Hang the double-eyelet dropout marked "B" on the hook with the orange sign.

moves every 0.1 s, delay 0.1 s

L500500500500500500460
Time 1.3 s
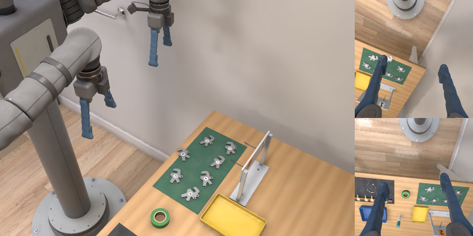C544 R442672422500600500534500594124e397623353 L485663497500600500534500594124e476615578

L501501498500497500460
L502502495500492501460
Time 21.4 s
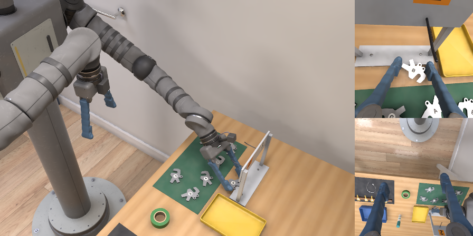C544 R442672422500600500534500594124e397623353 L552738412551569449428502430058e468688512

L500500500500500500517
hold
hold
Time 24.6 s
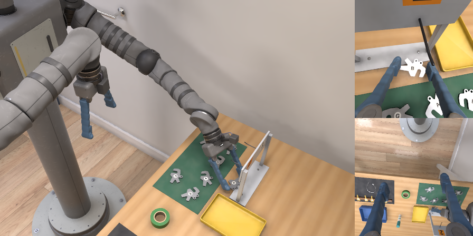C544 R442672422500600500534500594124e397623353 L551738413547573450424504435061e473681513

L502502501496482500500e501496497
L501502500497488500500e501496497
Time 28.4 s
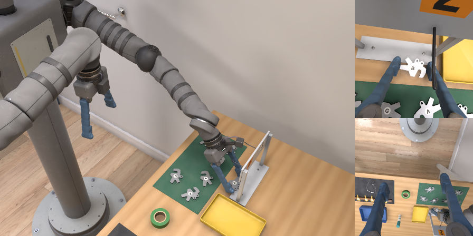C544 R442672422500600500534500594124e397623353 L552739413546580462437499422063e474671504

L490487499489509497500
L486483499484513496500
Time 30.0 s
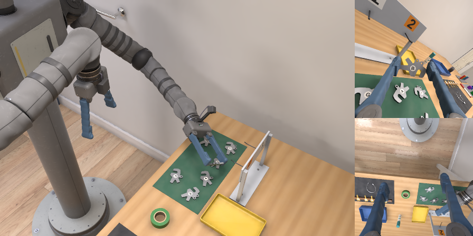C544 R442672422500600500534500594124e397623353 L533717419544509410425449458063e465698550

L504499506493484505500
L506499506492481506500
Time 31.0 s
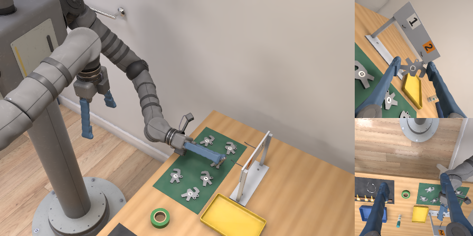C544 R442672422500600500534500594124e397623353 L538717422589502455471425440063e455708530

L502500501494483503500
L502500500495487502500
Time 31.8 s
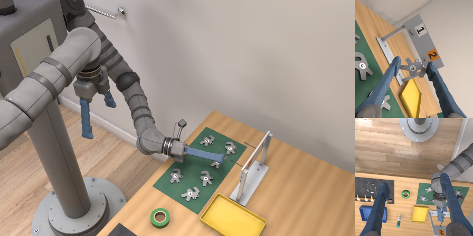C544 R442672422500600500534500594124e397623353 L539717422596502472485421441063e449711519

L504491497
L505492496
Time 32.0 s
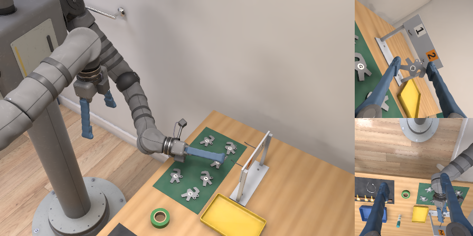C544 R442672422500600500534500594124e397623353 L539715421596502472485420441063e449710518

L506495496
L506498495
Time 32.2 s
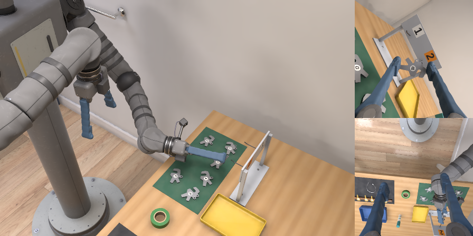C544 R442672422500600500534500594124e397623353 L540714421596502472485420442063e450710518

L506501496
L505501497
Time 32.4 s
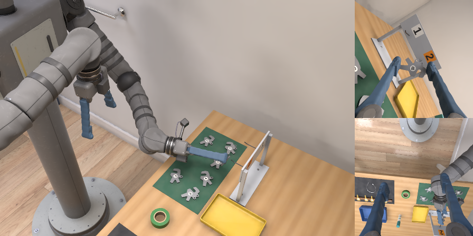C544 R442672422500600500534500594124e397623353 L541714420596502472485420442063e450709516

L503501498
L502500499
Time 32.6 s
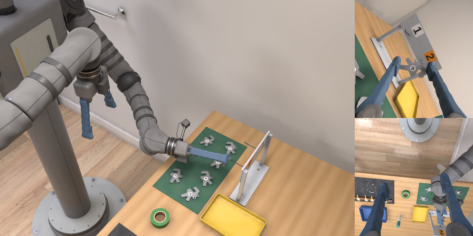C544 R442672422500600500534500594124e397623353 L542714419596502472485420442063e450709516

hold
hold
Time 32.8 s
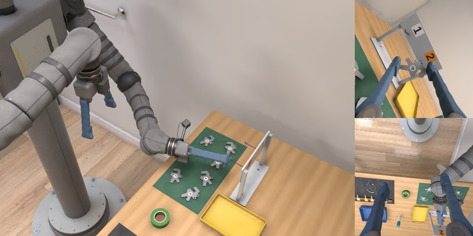C544 R442672422500600500534500594124e397623353 L542714419596502472485420442063e450708516

hold
L501500499
L501500499500499499500
L503501498
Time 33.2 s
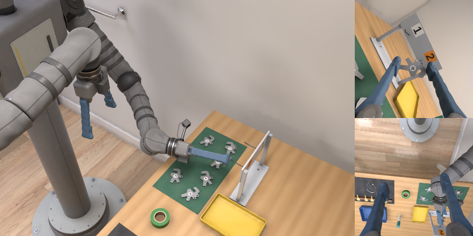C544 R442672422500600500534500594124e397623353 L542714419596502472485420442063e451708515

L503501497
L505502496
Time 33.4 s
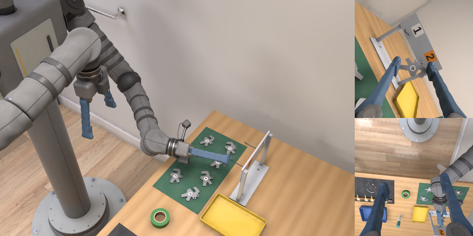C544 R442672422500600500534500594124e397623353 L543714419596501473484420441063e451708514

L505502496499500499500
L507502495498500498500
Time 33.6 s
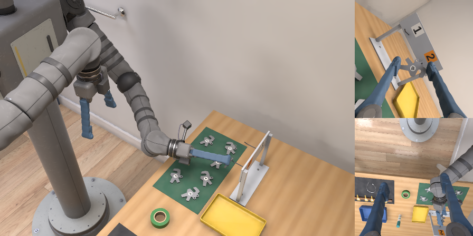C544 R442672422500600500534500594124e397623353 L544715418596501473484420441063e451707513

L508503494497501497500
L509502493497501496500
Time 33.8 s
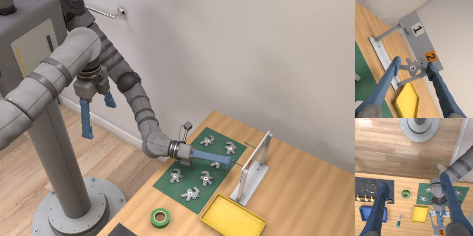C544 R442672422500600500534500594124e397623353 L545715418596499473483420442063e451706512

L510501493496500495500
L509501493497500496500
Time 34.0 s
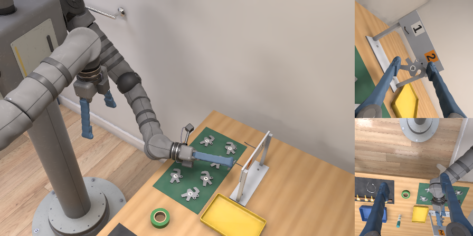C544 R442672422500600500534500594124e397623353 L546715416596496472481419444063e452705510

L509500494
L506500495499500499500
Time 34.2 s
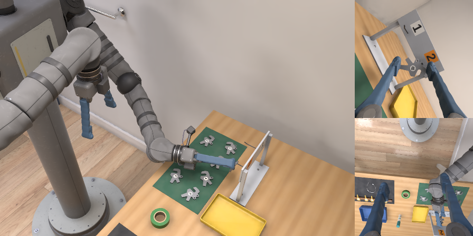C544 R442672422500600500534500594124e397623353 L548716415596493473479419446063e452704507

L504500497
hold
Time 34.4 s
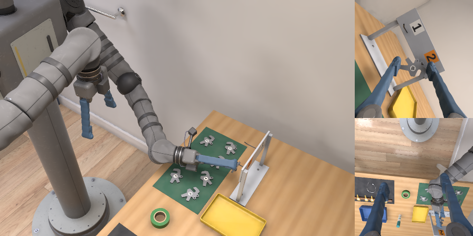C544 R442672422500600500534500594124e397623353 L549716414596493473479419446063e452703506

hold
hold
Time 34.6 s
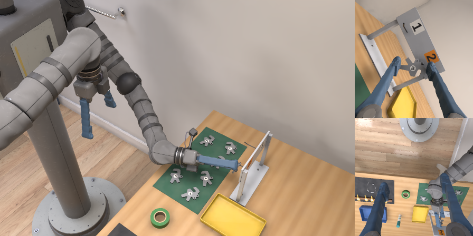C544 R442672422500600500534500594124e397623353 L549716414596493473479418446063e452703506

L500500500500500500524
hold
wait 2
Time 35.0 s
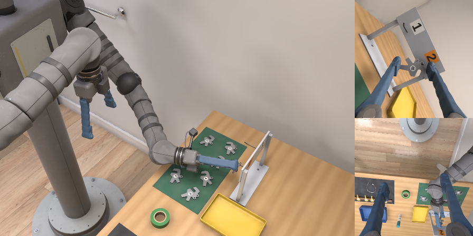C544 R442672422500600500534500594124e397623353 L549716414596493473479418446070e452703506

hold
hold
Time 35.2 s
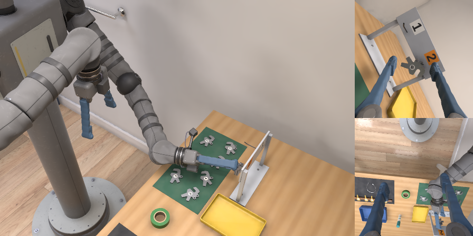C544 R442672422500600500534500594124e397623353 L549716414596493473479418446087e452703506

hold
L495500502
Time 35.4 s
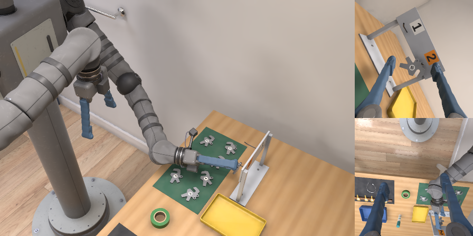C544 R442672422500600500534500594124e397623353 L549716414596493473479418446087e452703506

L489500506
L478499511
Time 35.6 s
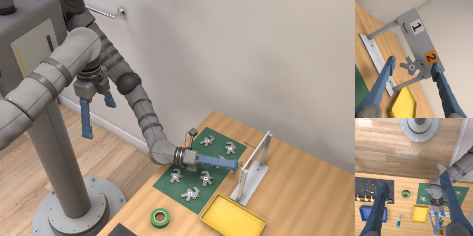C544 R442672422500600500534500594124e397623353 L549716414596493473479419446087e452704507

L468497516e491520529
L460493520
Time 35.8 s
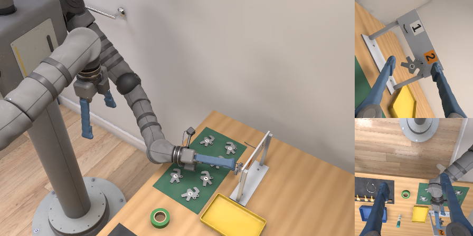C544 R442672422500600500534500594124e397623353 L545715416596493473479418446087e450707511

L457490522
L459488520
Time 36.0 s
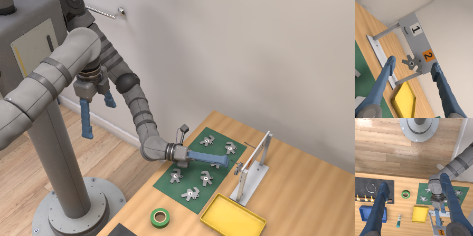C544 R442672422500600500534500594124e397623353 L538714420596493473479418446087e448711518

L465487517
L474489513
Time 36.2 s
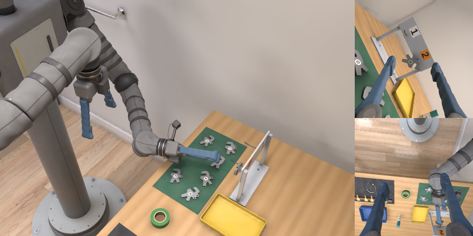C544 R442672422500600500534500594124e397623353 L531712423596493472479418446087e445714522

L483492509
L491495505
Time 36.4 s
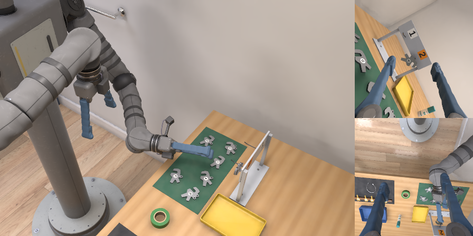C544 R442672422500600500534500594124e397623353 L527710425596493472479419446087e443716524

hold
hold
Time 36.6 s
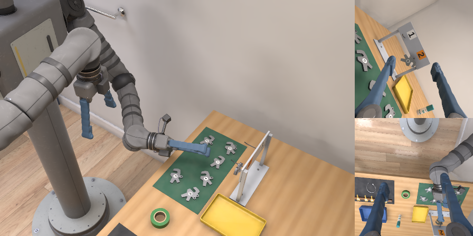C544 R442672422500600500534500594124e397623353 L525710426596493473479418446087e443716525

hold
hold
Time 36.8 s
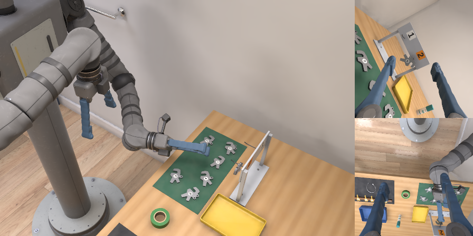C544 R442672422500600500534500594124e397623353 L525709426596493473479419446087e443716525

hold
hold
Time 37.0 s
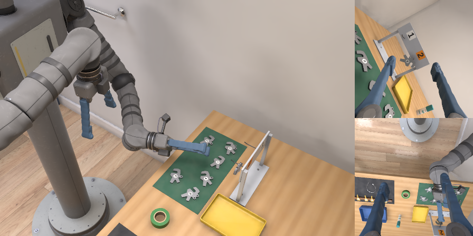C544 R442672422500600500534500594124e397623353 L525709426596493473479419446087e443716525

hold
hold
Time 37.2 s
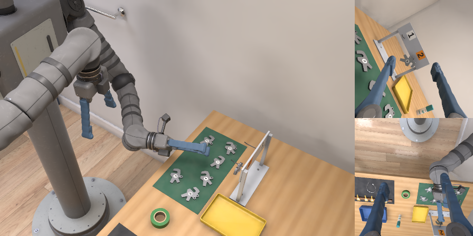C544 R442672422500600500534500594124e397623353 L525709426596493473479419446087e443716525

hold
hold
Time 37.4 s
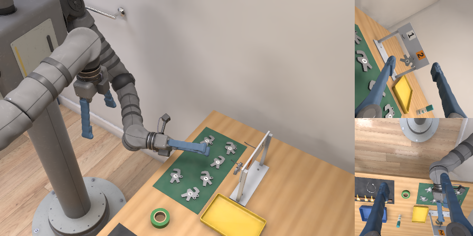C544 R442672422500600500534500594124e397623353 L525709426596493473479419446087e443716525

hold
hold
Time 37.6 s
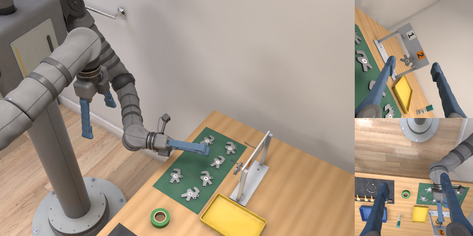C544 R442672422500600500534500594124e397623353 L525709426596493473479419446087e443716525

hold
hold
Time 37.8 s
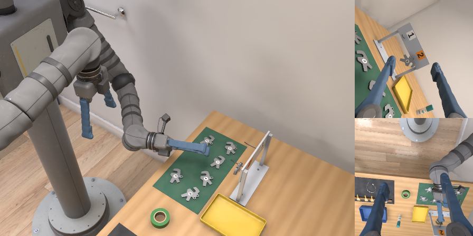C544 R442672422500600500534500594124e397623353 L525709426596493473479418446087e443716525

hold
hold
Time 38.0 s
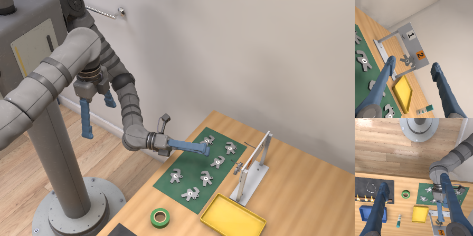C544 R442672422500600500534500594124e397623353 L525709426596493473479418446087e443716525

hold
hold
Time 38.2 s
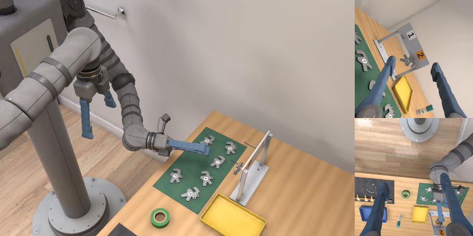C544 R442672422500600500534500594124e397623353 L525709426596493473479418446087e443716525

done
